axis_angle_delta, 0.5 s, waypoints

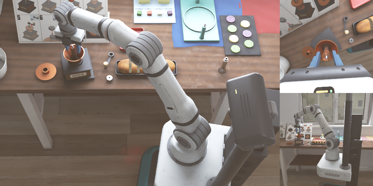R 591 -283 164, 0 0 -100, -99 16 0, 40. Base. Camera 185 652 1533, 6 -49 -87, -99 -16 2

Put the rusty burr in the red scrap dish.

position: -0.1 0.0 -1.4; rotation: -0.47 -0.82 -0.34 0.2
base: 0.0 0.0 0.0
